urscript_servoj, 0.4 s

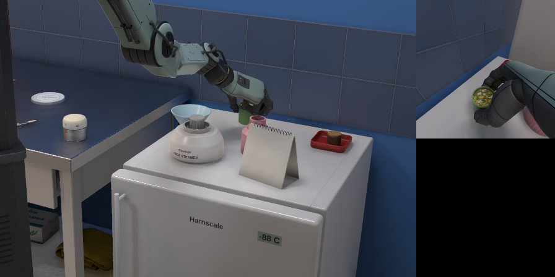R joints -40 35 42 -42 -44 107, 714 421 73, 31 45 -84, 83 -56 0, 49, tips 20 21 149, 31 89 150, 8 90 150, -13 51 67. Torso joints 816. Base. Camera -297 -1174 731, 45 81 -37, 88 -47 3
servoj([-0.6908, 0.6065, 0.7338, -0.7287, -0.7612, 1.8759])
rq_move(146)
set_thumb([0.020, 0.021, 0.149])
set_index([0.031, 0.089, 0.150])
set_middle([0.008, 0.090, 0.150])
set_ring([-0.013, 0.051, 0.067])
set_torso([0.816])
set_base([0.000, 0.000, 0.0000])

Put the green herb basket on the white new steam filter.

servoj([-0.7053, 0.4596, 1.0503, -0.6331, -0.8971, 1.7372])
rq_move(179)
set_thumb([0.021, 0.037, 0.146])
set_index([0.030, 0.081, 0.149])
set_middle([0.008, 0.082, 0.149])
set_ring([-0.013, 0.051, 0.068])
set_base([0.000, 0.000, 0.0002])
